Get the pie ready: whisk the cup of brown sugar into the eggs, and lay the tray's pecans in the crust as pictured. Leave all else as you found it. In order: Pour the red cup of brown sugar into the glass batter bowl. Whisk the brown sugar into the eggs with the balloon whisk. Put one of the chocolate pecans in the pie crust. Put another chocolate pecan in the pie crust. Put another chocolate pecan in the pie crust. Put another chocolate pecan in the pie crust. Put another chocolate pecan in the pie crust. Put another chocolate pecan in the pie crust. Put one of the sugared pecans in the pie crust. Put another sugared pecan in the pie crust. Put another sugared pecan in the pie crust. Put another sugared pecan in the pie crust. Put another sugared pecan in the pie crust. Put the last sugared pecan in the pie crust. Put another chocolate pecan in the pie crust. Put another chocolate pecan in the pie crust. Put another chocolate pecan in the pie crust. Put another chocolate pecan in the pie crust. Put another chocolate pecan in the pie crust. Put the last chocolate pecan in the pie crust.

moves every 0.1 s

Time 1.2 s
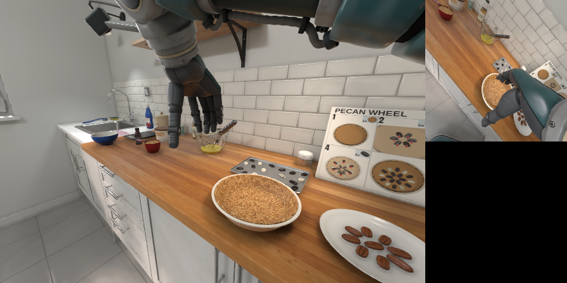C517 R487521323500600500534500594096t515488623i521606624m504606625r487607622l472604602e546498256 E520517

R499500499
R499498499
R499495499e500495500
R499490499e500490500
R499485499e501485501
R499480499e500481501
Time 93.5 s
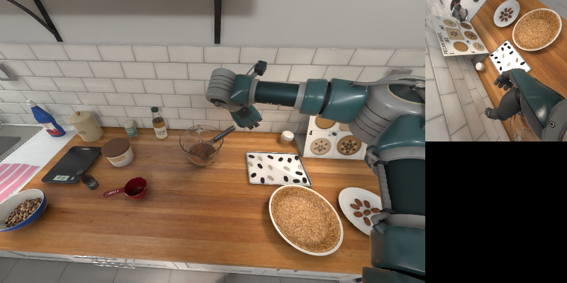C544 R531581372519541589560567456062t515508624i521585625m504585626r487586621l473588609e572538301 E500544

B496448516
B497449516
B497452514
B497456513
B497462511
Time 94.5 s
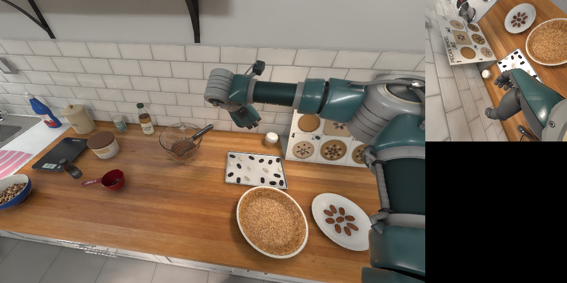C544 R530581372519541589560567456062t515508624i521585625m504585626r487586621l473588609e573538302 E500544

hold
hold
hold
hold
hold
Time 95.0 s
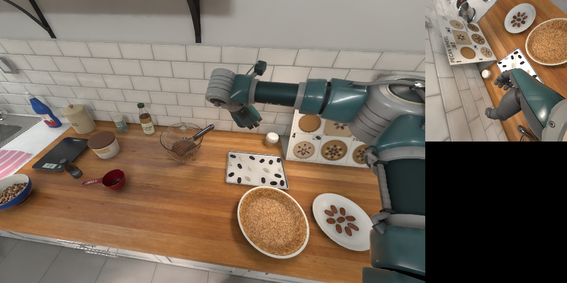C544 R531581372519541589560567456062t515508624i521585625m504585626r487586621l473588609e574538301 E500544

hold
E499501
E486508
E459523
E430540
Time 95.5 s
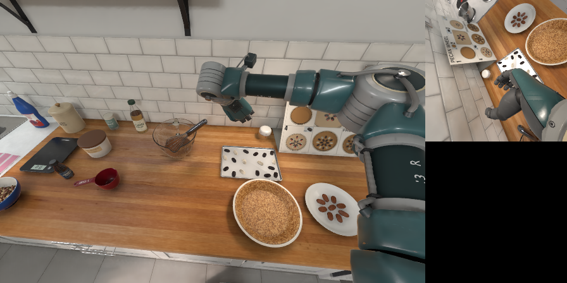C547 R519580374512541590564567461062t515508624i521585625m504585626r487586621l473588609e567537308 E496547

E412550
E416548
E440534
hold
hold
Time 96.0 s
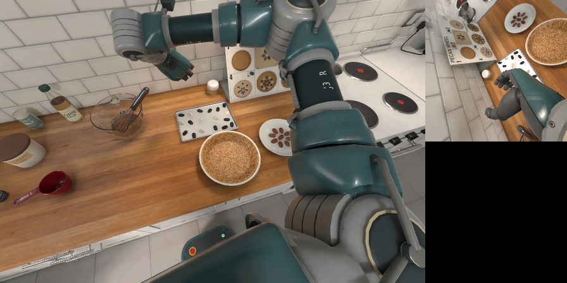C558 R467575375481541589573567485062t515508624i521585625m504585626r487586621l473588609e535533329 E476558

hold
hold
hold
hold
hold
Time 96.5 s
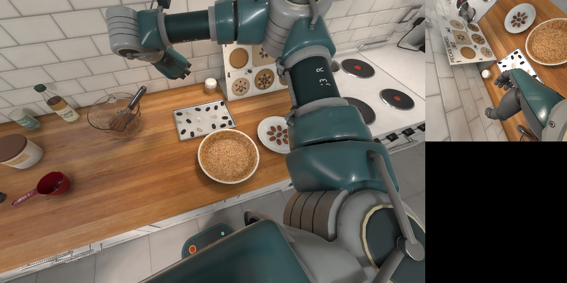C558 R466575375480541589573567486062t515508624i521585625m504585626r487586621l473588609e535532329 E476558

Rt500498501i499503501m500497499
Rt500492501i498509501m500479490r501486497l501494501
Rt500486500i496513500m501464472r501465482l503472497
Rt500483498i495513498m502466456r502457457l507453477
Ri496511498r502472452l505460456
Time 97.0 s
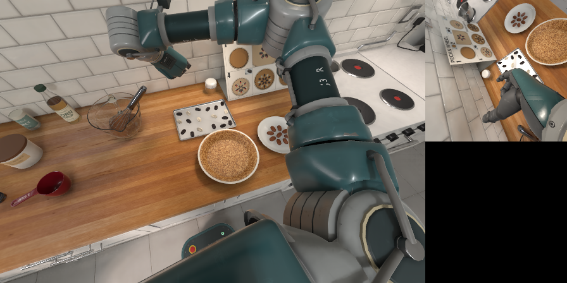C558 R466575375480541589573567486066t515492624i516601625m506546588r489543590l478546597e535532329 E476558

Rm501496481r501491466l502483458
Rm500499491l500499477
Rt500499500r501500496l500502492
Rl501500496
hold
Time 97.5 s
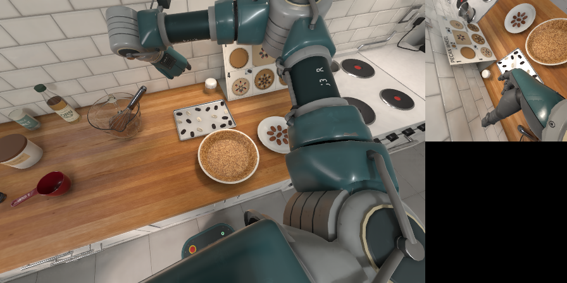C558 R466575375480541589573567486072t515488623i515605624m506544574r490540567l478539562e535532329 E476558

hold
R503502499498500505500t501502501i500493502l500500499
R506505500496499511500t500507501i500487501
R511509501494499517500t500512501i500484498
R513512501492499521500t500513501i500488494
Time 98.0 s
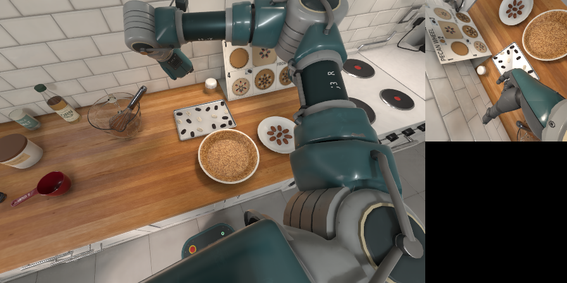C558 R469578376472543586561577481055t515496624i515589624m506544574r491540566l479539560e542535330 E476558

R515515501491498525500i500489487
R516516501490498528500i501489485
R517518502489498529500t500501497i501490489
R517518502489497530500t500505493i501490495
R517518502489497530500t500510485
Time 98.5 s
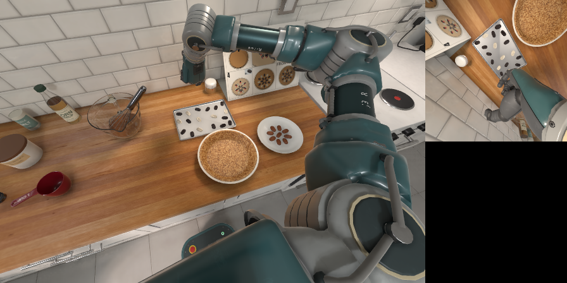C558 R475586377451539578523592468038t516505623i516574608m506544574r491540566l479539560e568547324 E476558

R517518502489497530500t501511484i501495500
R516519502489497530500t501510488i501495500
R516519502489497530500t501510495
R516519502489497530500t501510498
R516519502489498530500t500502499i500498499
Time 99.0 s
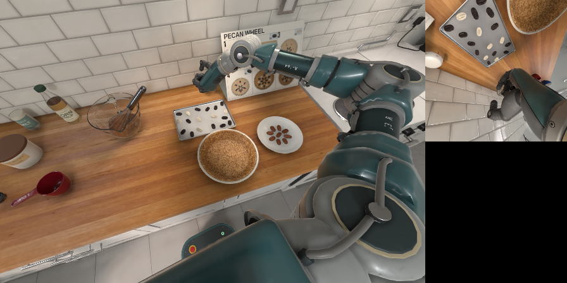C558 R484596379429520568473581448015t517524606i518566608m506544574r491540566l479539560e588558312 E476558

R515516501489502530500t500504498i501493497m500500498r500500498l500500498
R513512500489506529500t500499500i500500501m499500500r499500500l501500500
R511506497489512526500t500503500i499502501m500500501
R508500494488516523500t500501501i499501501m500500501l500500501
R505494492488520520500t501507498i501494497m500500498r500500498l500501498
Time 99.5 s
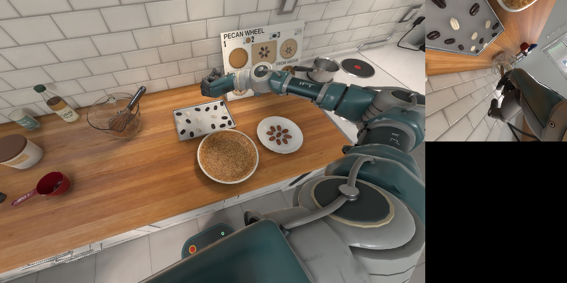C558 R491599379438503578431547444012t517526606i518564607m506544574r490540566l479539560e596566302 E476558

R504492492487522519500t501501500i500501500m500500501r501500500l500500499
R503490492487522518500t500501501m500500501l500500501
R503490492487522518500r500500501l500500501
R503491493486522517500
R503494495484522516500
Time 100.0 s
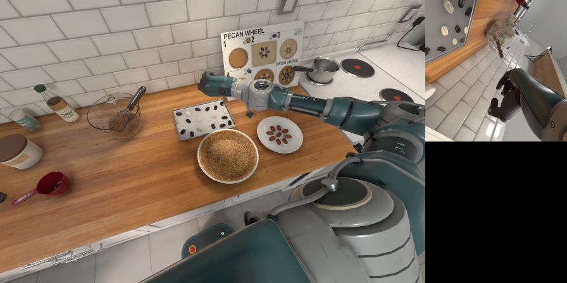C558 R495596377472511595405509471011t517528607i518566607m506543574r490540566l478539559e600570296 E476558

R502499500480520512500
R502508504476516509500
R503516508473512505500
R503523510471508502500
R503524512471506500500
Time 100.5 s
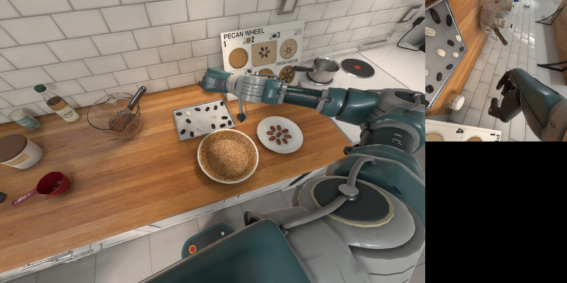C558 R497604380491551585401492495011t517528607i518566607m506543574r490540566l478539559e597566301 E476558

R502525512471505500500
R502525512471505500500
R502525512471505500500
R503526513470505500500
R503527514469505500500
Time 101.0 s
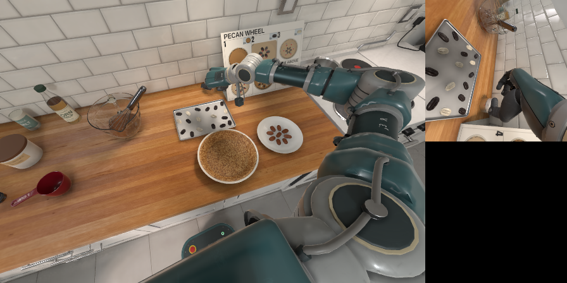C558 R499618386498584554400493506011t517528607i518566607m506543574r490540566l478539559e588560311 E476558

R502528515469505501500
R502529515469505501500
R502533512472504501500
R501538509478504500500
R501539505486503500500
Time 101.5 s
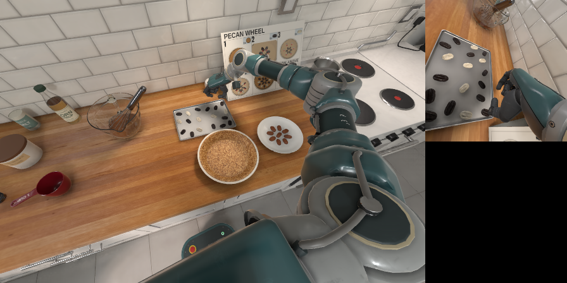C558 R501638391499600503401499517011t517528607i518566607m506543574r490540566l478539559e570568321 E476558

R500532501
R500520499499501500500
R500509498
hold
hold
